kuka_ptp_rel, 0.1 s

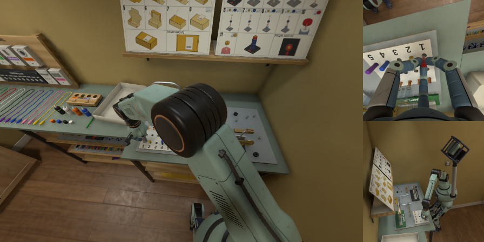R joints -52 42 81 -8 52 8, 351 464 66, 1 1 -100, 66 75 1, 7, tips 0 -11 146, 10 6 145, -10 6 146. Torso joints 274. Base. Camera 47 218 665, 60 6 -80, 10 -100 0

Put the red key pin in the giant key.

PTP_REL {A1 0.46, A2 -3.28, A3 3.22, A4 0.05, A5 -0.04, A6 -0.74}
GRIP(0.0)
